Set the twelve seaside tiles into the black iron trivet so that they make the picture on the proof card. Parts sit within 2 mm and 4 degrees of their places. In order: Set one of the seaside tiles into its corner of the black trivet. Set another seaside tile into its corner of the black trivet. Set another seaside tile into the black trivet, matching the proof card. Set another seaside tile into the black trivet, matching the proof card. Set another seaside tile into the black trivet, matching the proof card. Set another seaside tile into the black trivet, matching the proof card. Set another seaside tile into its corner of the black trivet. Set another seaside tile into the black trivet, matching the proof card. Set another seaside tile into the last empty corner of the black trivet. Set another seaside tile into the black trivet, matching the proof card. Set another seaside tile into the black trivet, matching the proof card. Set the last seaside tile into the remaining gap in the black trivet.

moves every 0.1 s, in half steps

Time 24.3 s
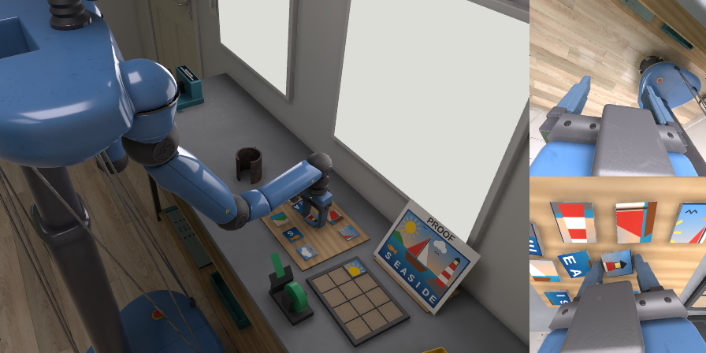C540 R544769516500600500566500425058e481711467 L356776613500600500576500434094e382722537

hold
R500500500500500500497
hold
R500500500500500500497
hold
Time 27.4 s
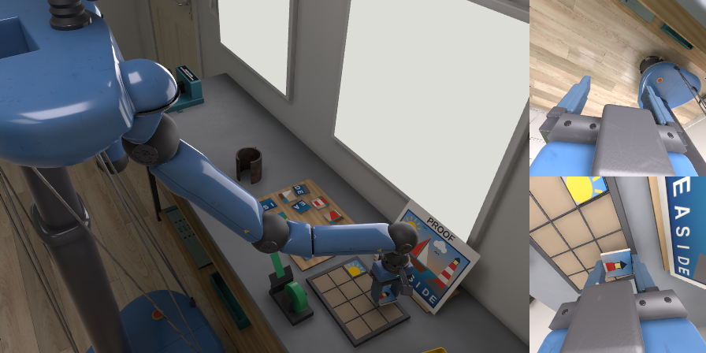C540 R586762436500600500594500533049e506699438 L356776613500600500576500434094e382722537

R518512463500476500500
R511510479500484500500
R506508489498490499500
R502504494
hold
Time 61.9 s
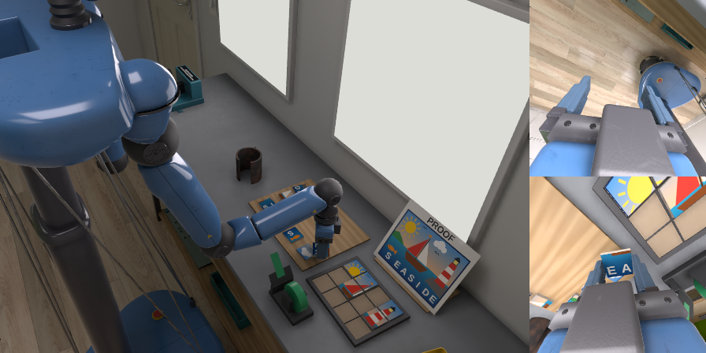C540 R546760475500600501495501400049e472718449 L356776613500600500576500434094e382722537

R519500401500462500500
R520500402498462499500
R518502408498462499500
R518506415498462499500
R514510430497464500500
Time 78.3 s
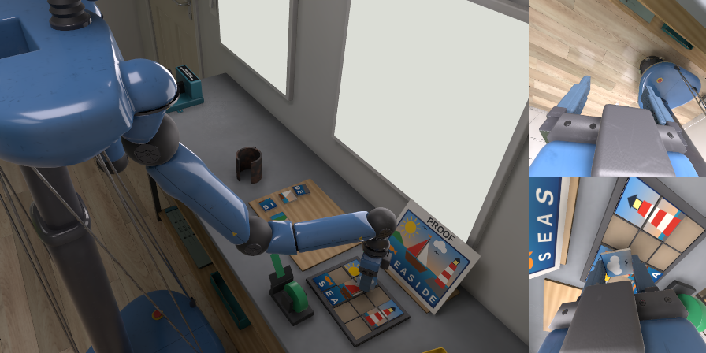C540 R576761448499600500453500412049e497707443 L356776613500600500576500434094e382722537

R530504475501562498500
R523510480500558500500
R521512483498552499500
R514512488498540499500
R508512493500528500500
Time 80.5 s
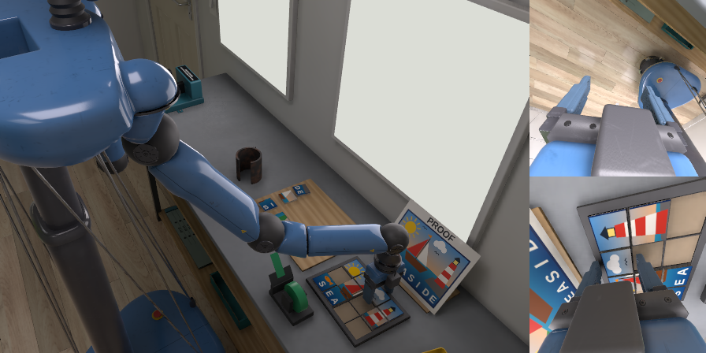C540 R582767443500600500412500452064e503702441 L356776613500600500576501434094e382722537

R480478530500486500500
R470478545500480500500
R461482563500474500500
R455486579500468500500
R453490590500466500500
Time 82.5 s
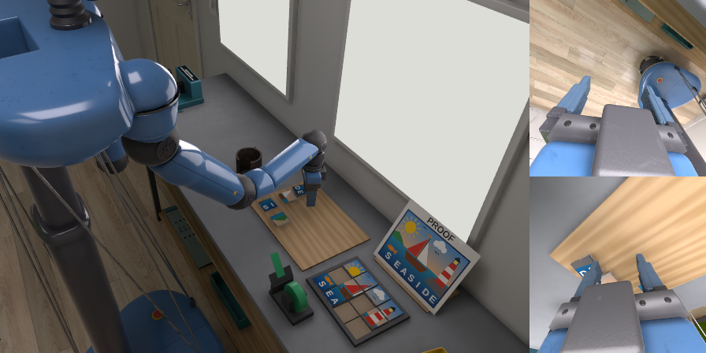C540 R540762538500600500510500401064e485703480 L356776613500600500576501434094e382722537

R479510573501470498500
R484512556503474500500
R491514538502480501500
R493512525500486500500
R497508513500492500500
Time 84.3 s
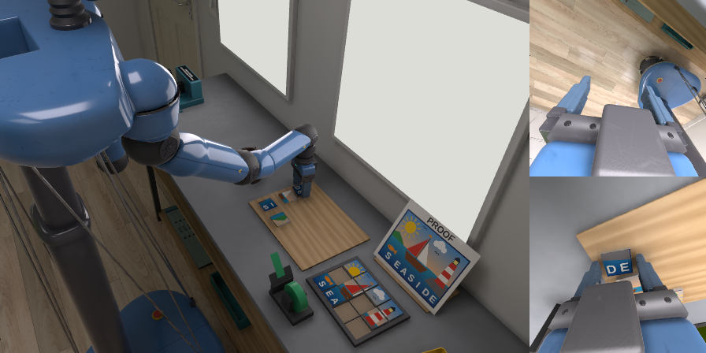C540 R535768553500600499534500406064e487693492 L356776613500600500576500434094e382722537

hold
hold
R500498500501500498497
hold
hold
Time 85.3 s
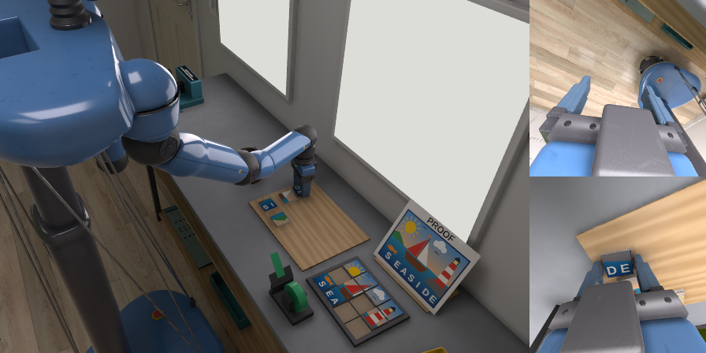C540 R536769553501600500534500406058e487693492 L356776613500600500576500434094e382722537

hold
R500500500500500500497
hold
R500500500500500500497
hold
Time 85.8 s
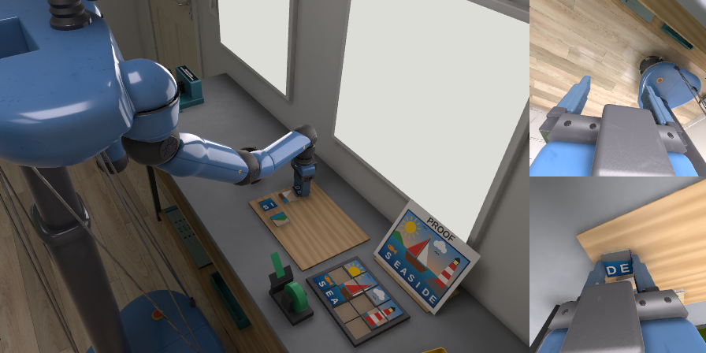C540 R536769553501600500534500406050e487693492 L356776613500600500576500434094e382722537

R501500498500500500497
hold
hold
R500498500
R500488500
R498478499502500501497
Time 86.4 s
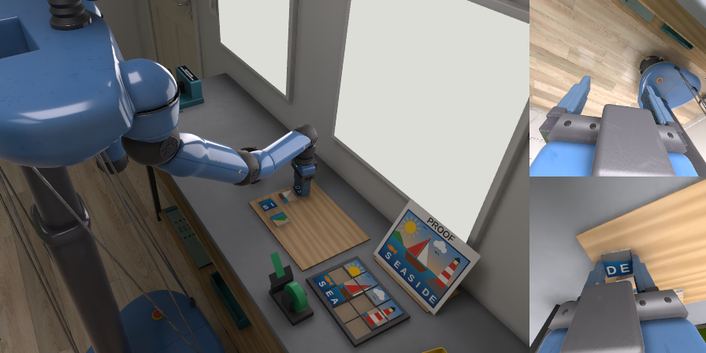C540 R536768553501600500534500406049e487694491 L356776613500600500576500434094e382722537

R498476499
R500480500
R502482494
R503482482500498500500
R508486463
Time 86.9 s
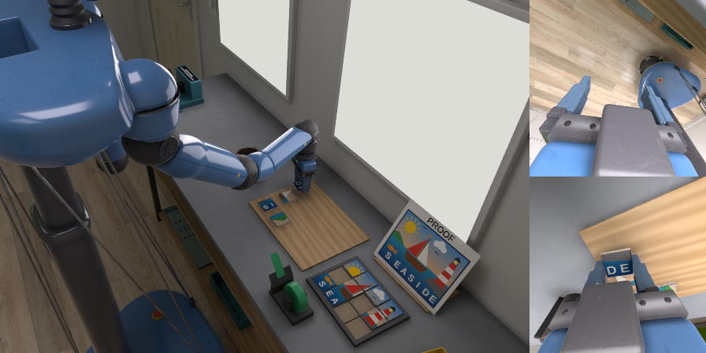C540 R536762551500600501534501406049e486696489 L356776613500600500576500434094e382722537

R513488444
R517492422500498500500
R519496406498496499500
R522498396497496500500
R523498391499496502500
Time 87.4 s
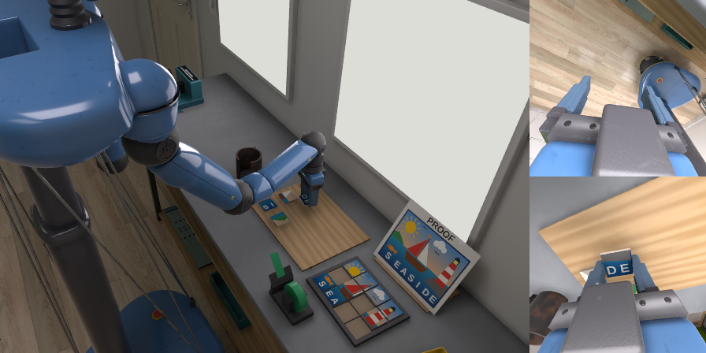C540 R541760529500600500536500407049e483707474 L356776613500600500576500434094e382722537

R523500391
R523502391500498500500
R524500390498496499500
R524500390
R523500391500498500500
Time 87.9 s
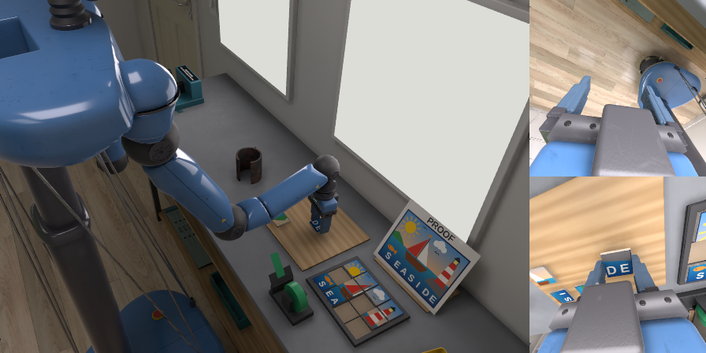C540 R547760499500600500539500408049e479714459 L356776613500600500576500434094e382722537

R523500391499496502500
R526500391
R526500391498498499500
R523500391498498499500
R523498391500496500500
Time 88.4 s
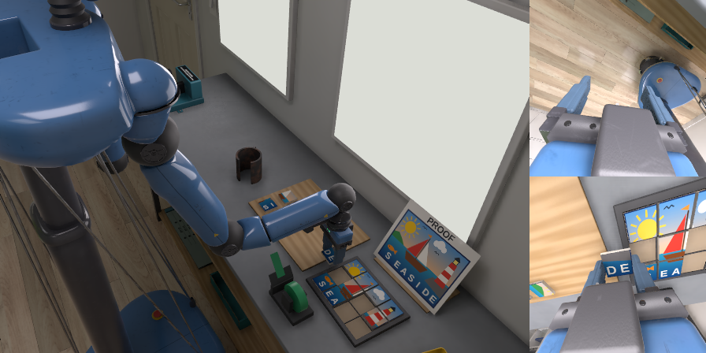C540 R554760469500600500542500409049e478716448 L356776613500600500576500434094e382722537

R524498390500496500500
R524500390
R523500391497498500500
R525500393497496500500
R524502397498496499500
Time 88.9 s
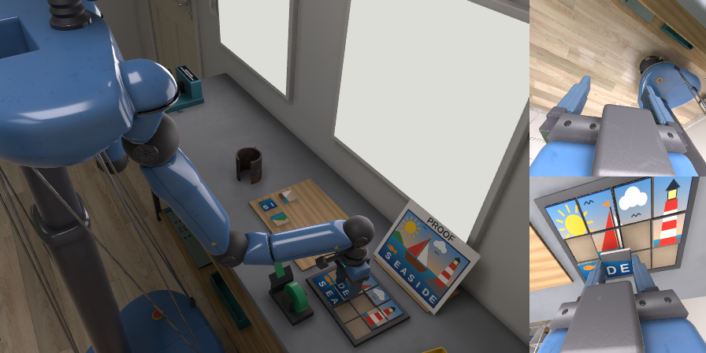C540 R561761439500600500545500411049e482715439 L356776613500600500576500434094e382722537

R521506407
R516510424500498500500
R514512440
R509514459498498499500
R505512474498498499500
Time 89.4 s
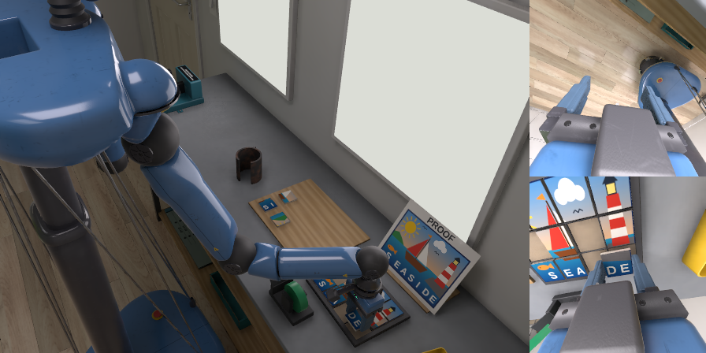C540 R565764420500600501547501412049e486713432 L356776613500600500576501434094e382722537

R503508487
R502502494
hold
hold
R500500500
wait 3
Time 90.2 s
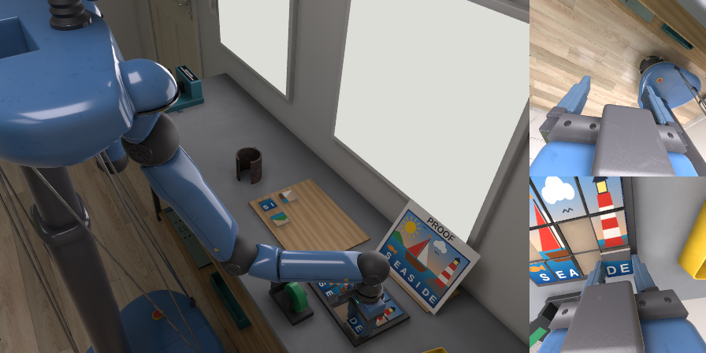C540 R565765418500600500547500412049e487712432 L356776613500600500576501434094e382722537

R498508499
R497516500
R499516502
R500510500500500500508
R500504500
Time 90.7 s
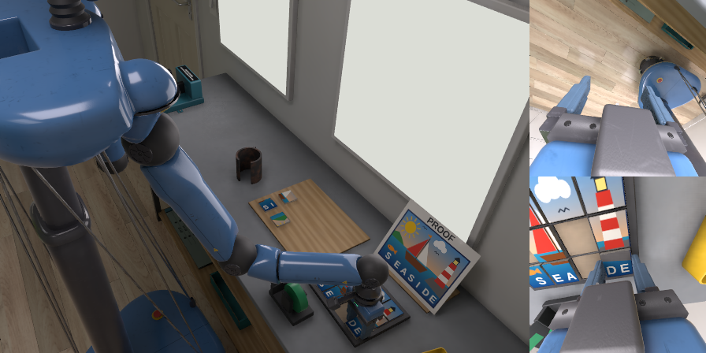C540 R565768418500600500547500412049e487713432 L356776613500600500576501434094e382722537

hold
R500500500
hold
hold
R500498500500500500507
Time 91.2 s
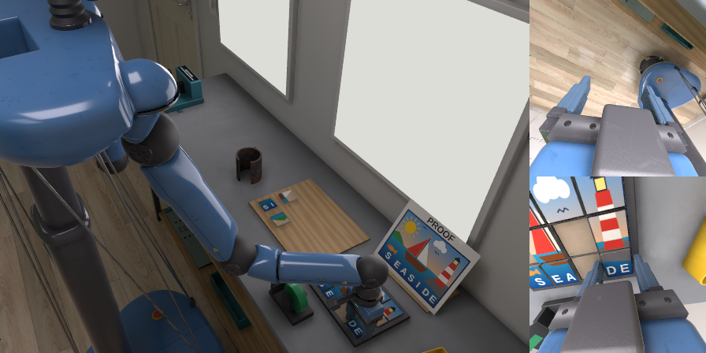C540 R565768418500600500547500412063e486713432 L356776613500600500576501434094e382722537

R495490506
R491482515
R484478531
R476478547
R466482567
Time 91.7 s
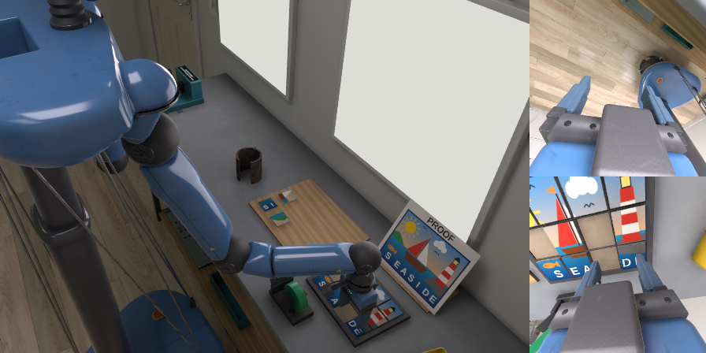C540 R561763426500600500547500412064e483715434 L356776613500600500576501434094e382722537

R461486581500498500500
R454490589
R452494592
R452498592
R452500595
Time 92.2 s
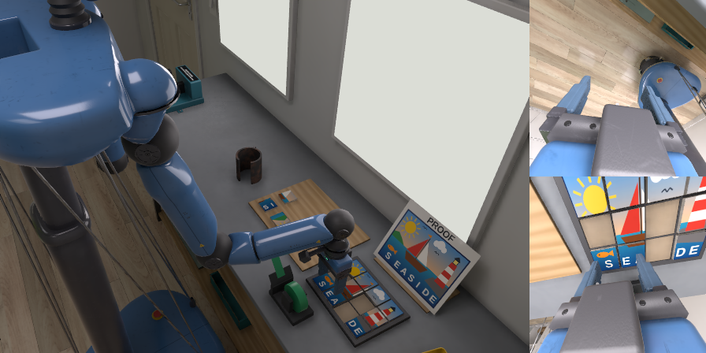C540 R548761451501600499548499412064e471719441 L356776613500600500576501434094e382722537

R452500595502498501500
R454500593
R452500595
R452500595
R451500593
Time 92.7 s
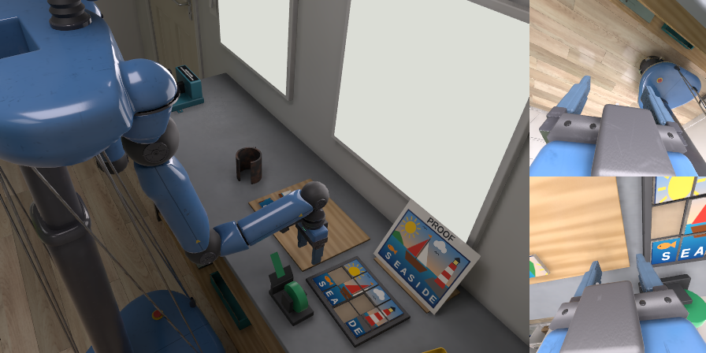C540 R535761477500600500548499413064e464721446 L356776613500600500576501434094e382722537

R454500593
R454500593502498501500
R452500595
R452500595
R454498596
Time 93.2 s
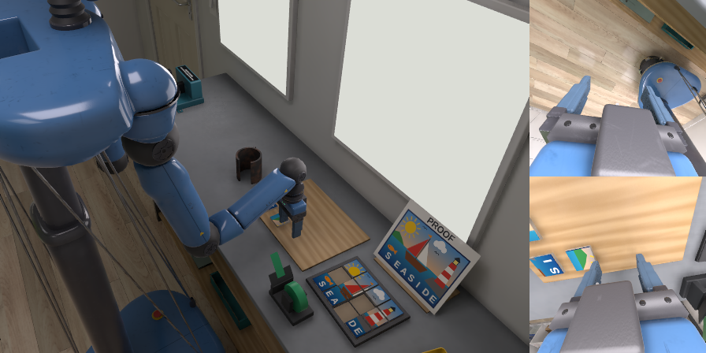C540 R522761503500600500549500413064e462720452 L356776613500600500576501434094e382722537

R454500593
R454500593
R454502589500498500500
R461506581
R467510566
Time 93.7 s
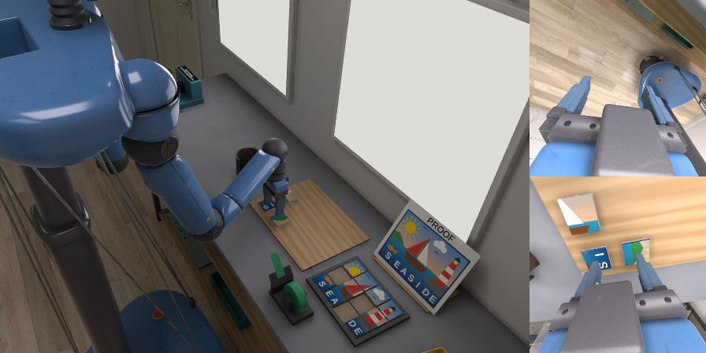C540 R510763526500600499550499413064e463718462 L356776613500600500576501434094e382722537

R474514553
R482514537
R489512521
R494508511
R498504506
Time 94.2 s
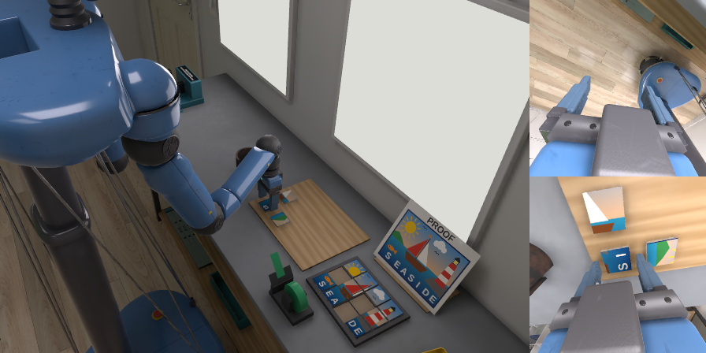C540 R506766534500600499550499413064e463716467 L356776613500600500576501434094e382722537

hold
hold
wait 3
R500504500
R498510499
R498512499
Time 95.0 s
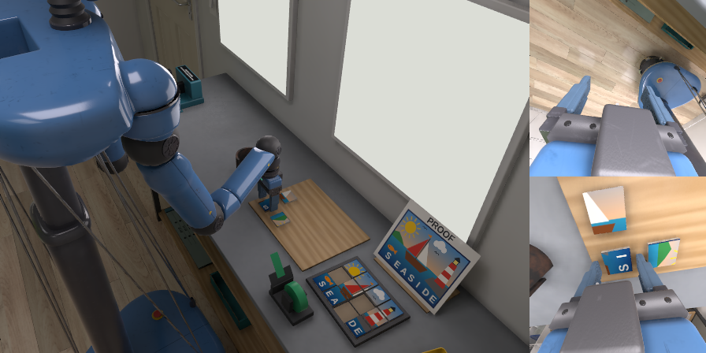C540 R506767534500600500550500413064e463716467 L356776613500600500576500434094e382722537

R500512500
hold
R500502500
R500500500502500501497
hold
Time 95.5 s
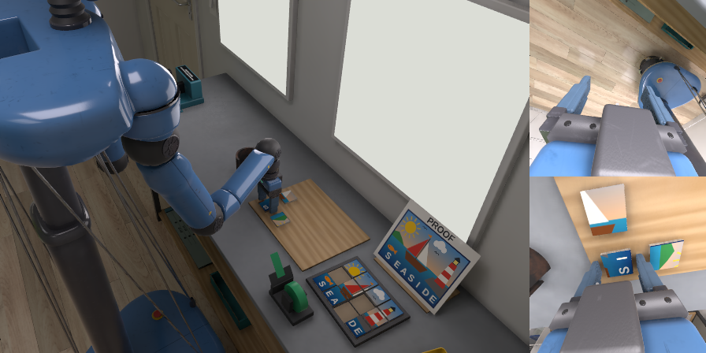C540 R506769534500600500550500413064e463716467 L356776613500600500576500434094e382722537

hold
R500500500500500500497
R500500500500500500497
hold
R500498500500500500497
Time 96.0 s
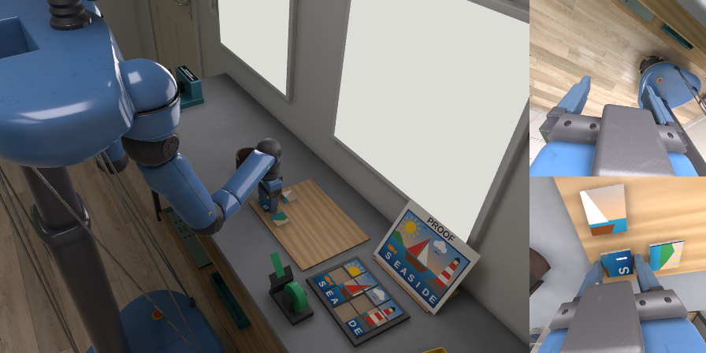C540 R506769534500600500550500413058e463716467 L356776613500600500576500434094e382722537

hold
R500500500500500500497
R500500500
R500500500500500500497
hold
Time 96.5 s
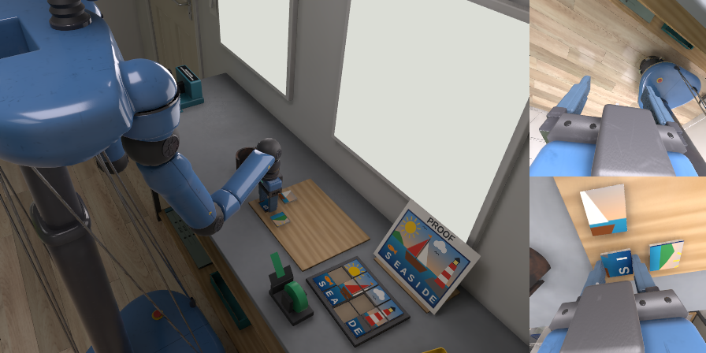C540 R506769534499600500550500413050e463716467 L356776613500600500576500434094e382722537

R500500500500500500497
hold
R500498500
R500488500
R501478498
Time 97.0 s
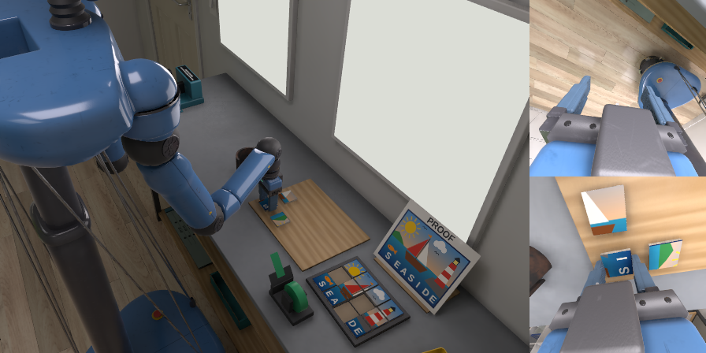C540 R506767534499600500550500413049e463716467 L356776613500600500576500434094e382722537

R505474494500504500497
R511472489500508500500
R522476474498516499500
R536482460498524499500
R545488441500530500500
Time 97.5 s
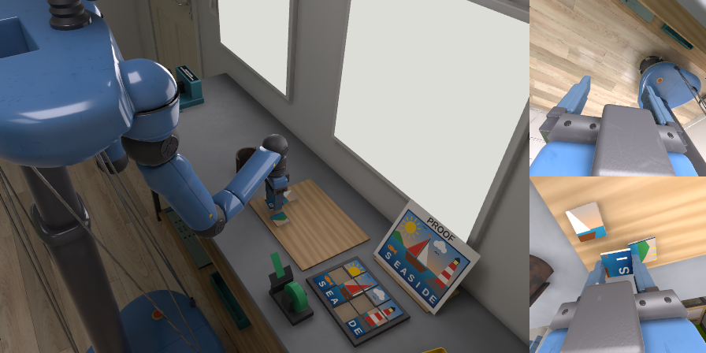C540 R512761527500600500537500407049e465717465 L356776613500600500576500434094e382722537

R553492427500536500500
R556496417500538500500
R557498413500536500500
R556500412500536500500
R556500412498538499500
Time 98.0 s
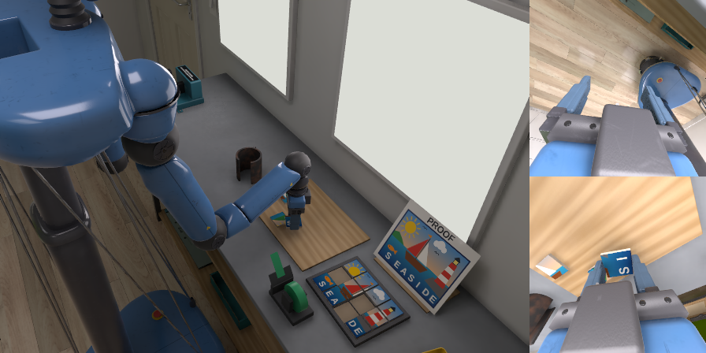C540 R528760504500600501502501400049e466719456 L356776613500600500576500434094e382722537

R554498410498538499500
R554500407498538499500
R551500408500536500500
R551500408500536500500
R551500408498536499500
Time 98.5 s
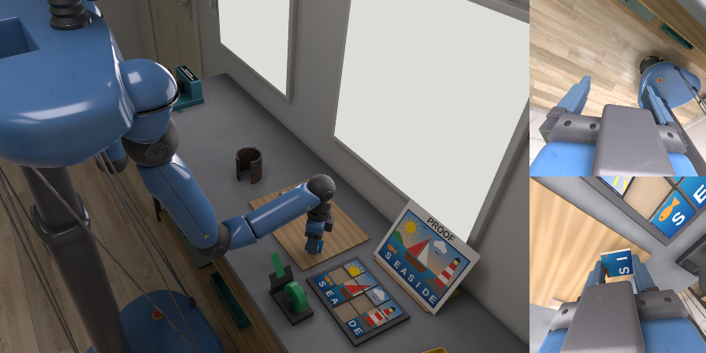C540 R542760479500600501467501406049e469719449 L356776613500600500576500434094e382722537

R549500407498538499500
R548498405498538499500
R546498404498538499500
R542500403500536500500
R539500404500536500500
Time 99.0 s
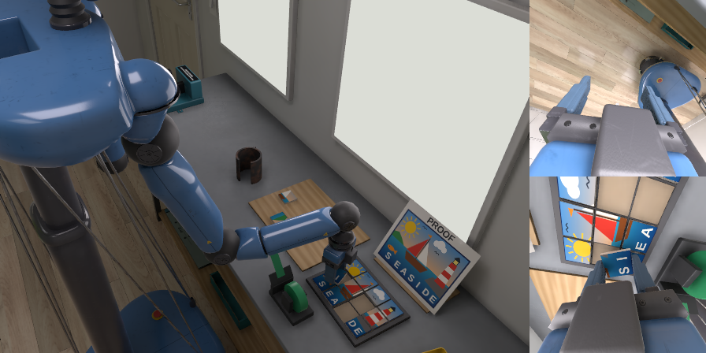C540 R555761452500600501436501423049e476717443 L356776613500600500576500434094e382722537

R534502407498538499500
R525506416497536500500
R517510429500534500500
R508512443500530500500
R501514460498522499500
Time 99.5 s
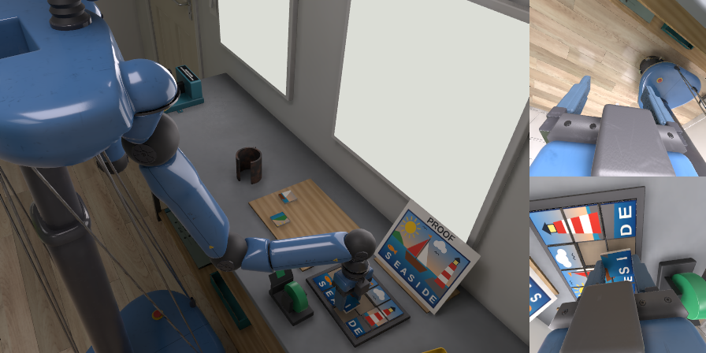C540 R560763432500600501415500447049e481716437 L356776613500600500576500434094e382722537

R497512475498516499500
R495508486500510500500
R496504495500504500500
R498502499
hold
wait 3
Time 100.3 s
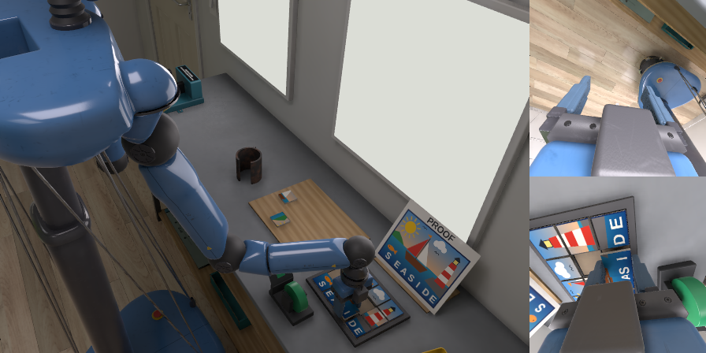C540 R559765430500600500412500453049e480716436 L356776613500600500576501434094e382722537

R500508500
R500514500
R500514500
R500510500500502500508
R498506499
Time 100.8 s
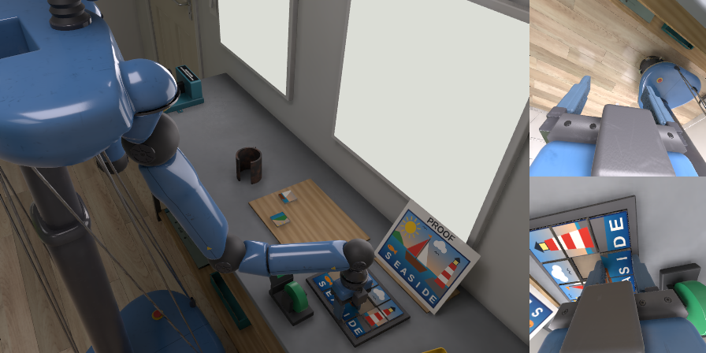C540 R559768430500600500412500453049e480716436 L356776613500600500576501434094e382722537

hold
R500500500
hold
hold
R502498501500500500507
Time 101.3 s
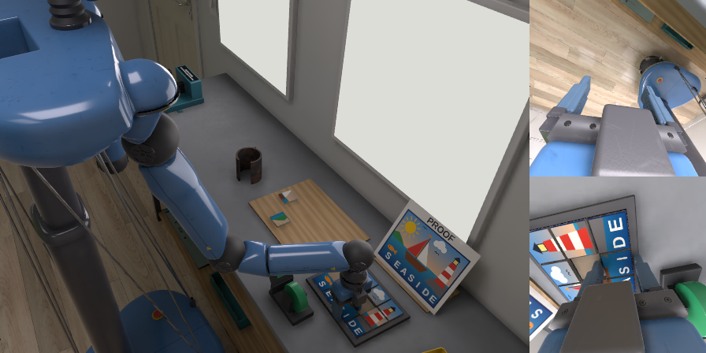C540 R559768430500600500412500453063e480716436 L356776613500600500576500434094e382722537

R502490507
R502482517
R500478536500498500500
R498478554
R488480574
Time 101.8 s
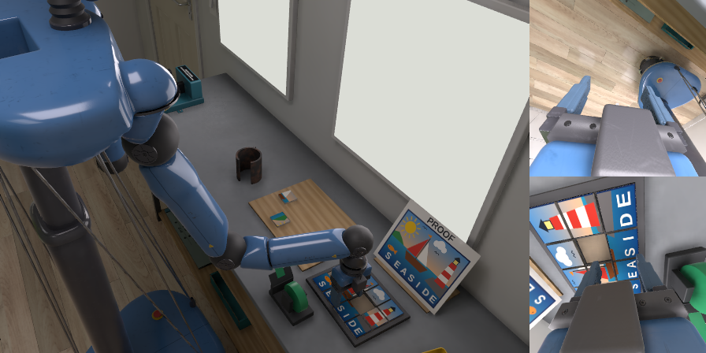C540 R559763439500600500412500453064e480716438 L356776613500600500576501434094e382722537

R474486589
R466490597
R460494601500498500500
R456498600
R453498597
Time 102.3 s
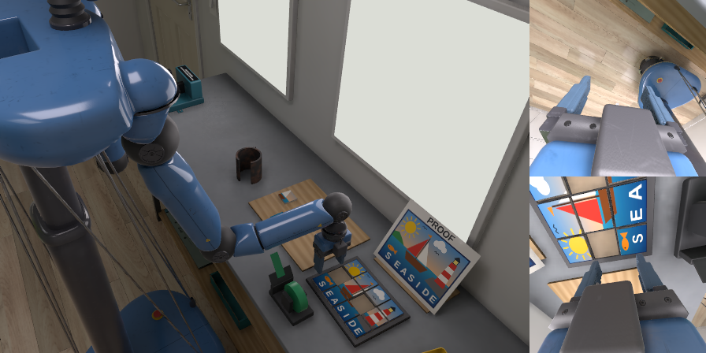C540 R549761466500600499412500452064e474718446 L356776613500600500576501434094e382722537

R451500596
R448500597
R447500595502498501500
R447500595
R445500594
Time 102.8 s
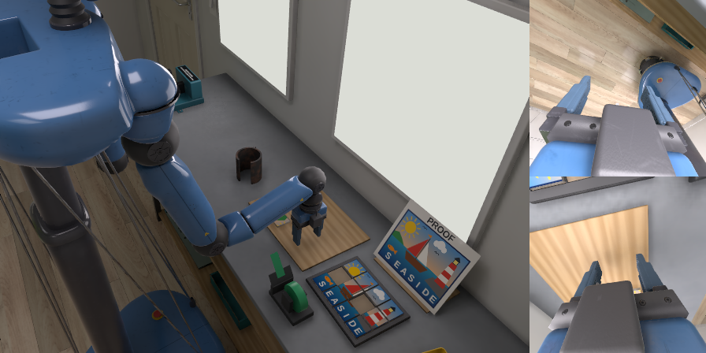C540 R534761493500600499413500451064e468719452 L356776613500600500576501434094e382722537

R442500592
R444502586500498500500
R447506575
R454510560
R462514546
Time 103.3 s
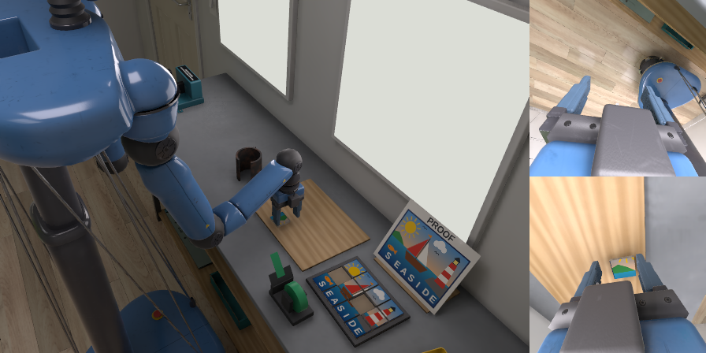C540 R520763513500600499413500450064e465719457 L356776613500600500576501434094e382722537

R472514529
R482512517503498500500
R488510509
hold
R499502502
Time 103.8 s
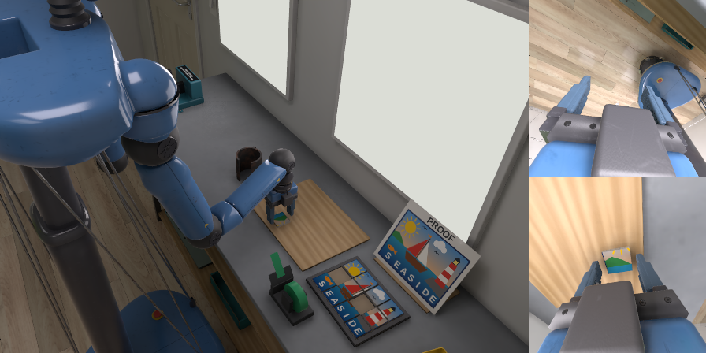C540 R516766517500600500414500450064e463719458 L356776613500600500576500434094e382722537

hold
hold
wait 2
R500504500
R498508499
R498510499
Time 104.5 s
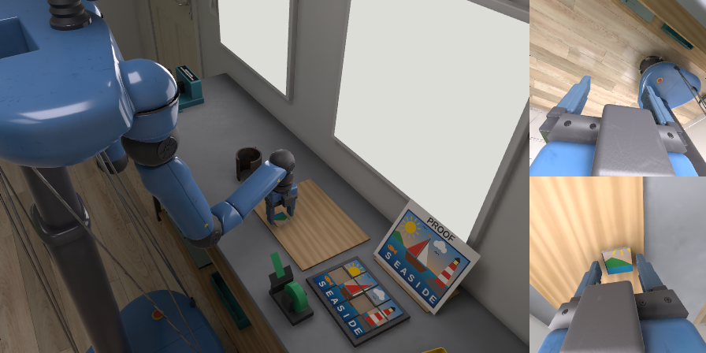C540 R516767517500600500414500450064e463719458 L356776613500600500576500434094e382722537

R500510500500500500497
hold
hold
hold
hold
hold
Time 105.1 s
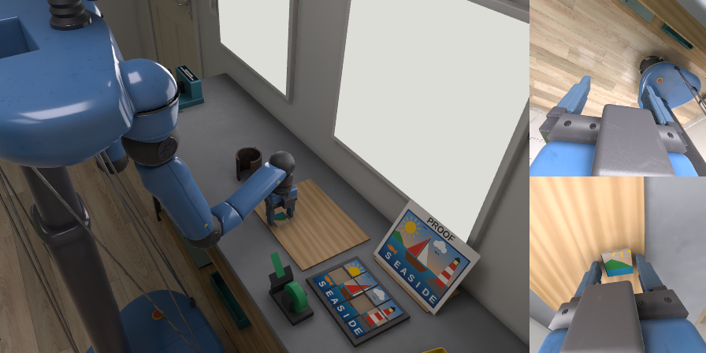C540 R516768517500600500414500450061e463719458 L356776613500600500576500434094e382722537

R500500500500500500497
hold
R500500500500500500497
hold
R500500500500500500497
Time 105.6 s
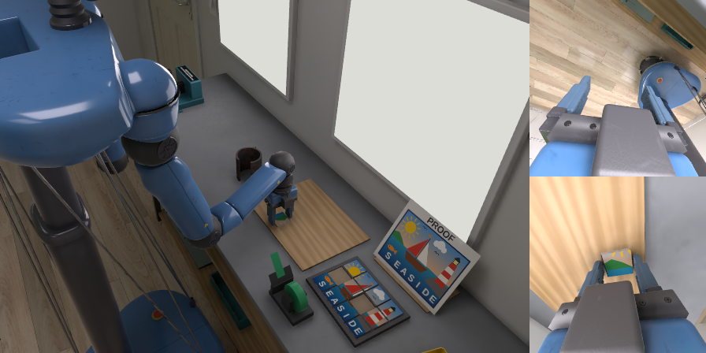C540 R516768517500600500414500450055e463719458 L356776613500600500576500434094e382722537

hold
R500498500500500500497
hold
R500500500500500500497
hold
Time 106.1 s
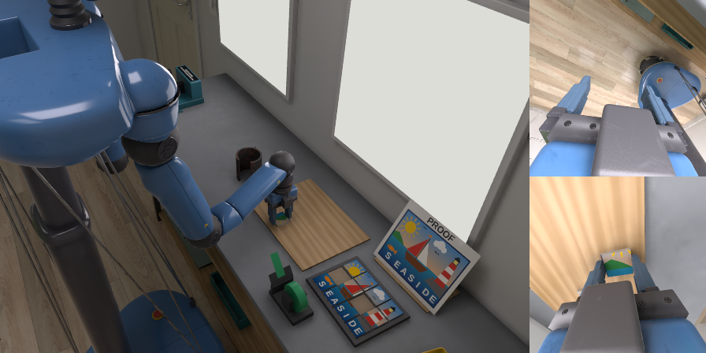C540 R516768517500600500414500450050e463719458 L356776613500600500576500434094e382722537

R498498499
R498488499
R501480498500500500497
R505474494500494500500
R510474487500488500500
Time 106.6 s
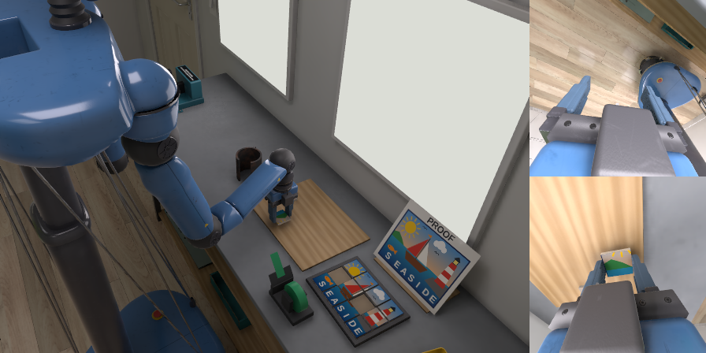C540 R516765516500600500415500448049e463719458 L356776613500600500576500434094e382722537

R521478473500476500500
R532482459500464500500
R542488442499454502500
R552494429500448500500
R558496421500446500500
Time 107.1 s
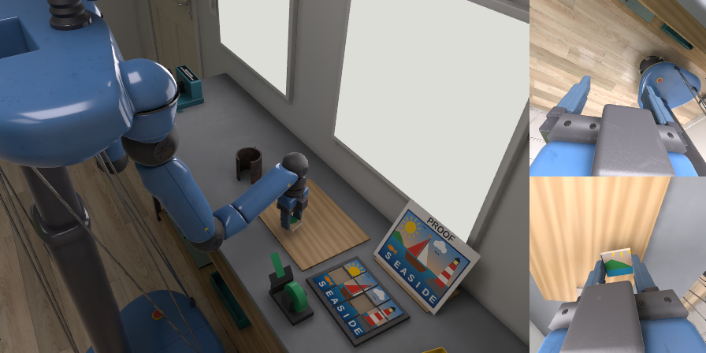C540 R526761503500600500438500421049e465719454 L356776613500600500576500434094e382722537

R559498417498444499500
R562498416498444499500
R561500418500444500500
R561500418500444500500
R561500418498444499500
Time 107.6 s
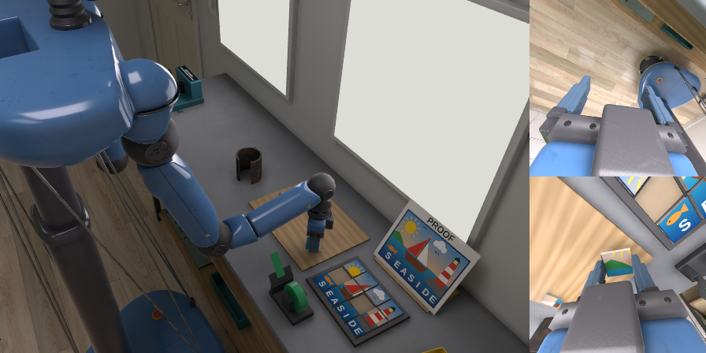C540 R543761481499600501486501401049e471718450 L356776613500600500576500434094e382722537

R560502422498444499500
R553506427498444499500
R544508440498448499500
R533512454498454499500
R523512470498464499500
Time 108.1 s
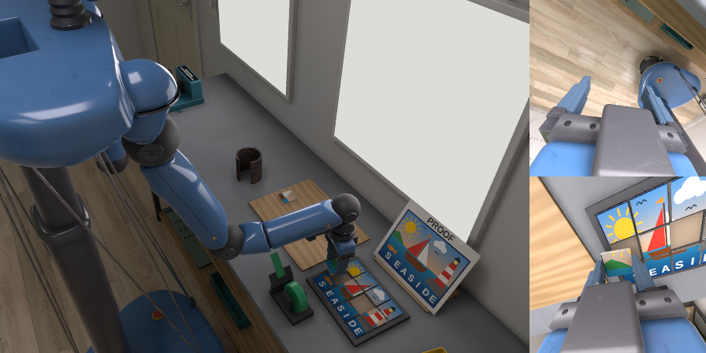C540 R556763463500600500535500406049e479716446 L356776613500600500576500434094e382722537

R515510481500474500500
R509506489500486500500
R504504495498494499500
hold
hold
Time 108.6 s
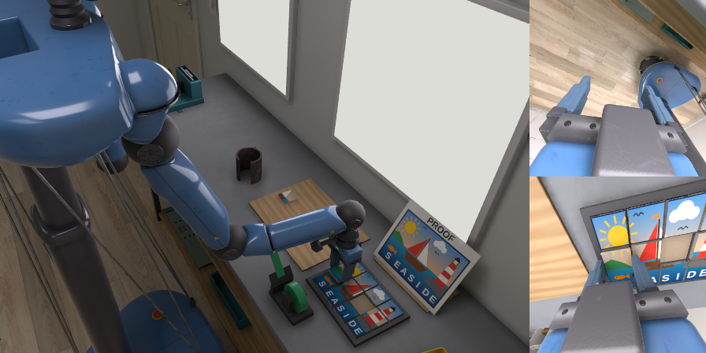C540 R558765460500600500547500412049e480716445 L356776613500600500576501434094e382722537

hold
hold
hold
R500504500
R498510499
R498512499
